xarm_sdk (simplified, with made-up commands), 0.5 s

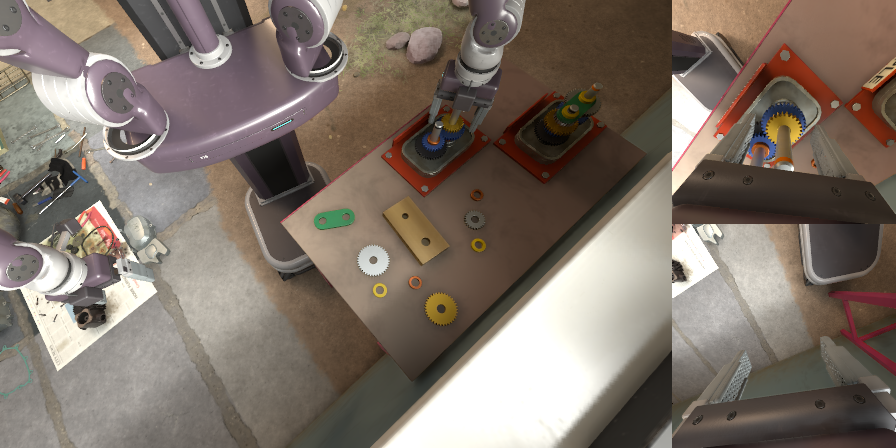R 284 -362 861, 0 0 -100, 0 100 0, 94. L 267 407 904, 1 0 -100, 70 72 0, 75. Base. Camera 567 42 1453, -34 7 -94, 42 91 -8
right.set_servo_cartesian([283.9, -361.8, 861.3, 179.9, -0.1, -180.0])
right.set_gripper_position(850)
left.set_servo_cartesian([266.5, 406.6, 904.2, 179.7, 0.3, 135.9])
left.set_gripper_position(682)
base.move(0.0, 0.0, 0.0)

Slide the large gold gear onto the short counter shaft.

right.set_servo_cartesian([283.9, -361.7, 861.3, 179.9, -0.1, -180.0])
left.set_servo_cartesian([275.3, 389.4, 920.2, 179.9, 1.0, 136.6])
base.move(0.0, -0.1, 0.0)
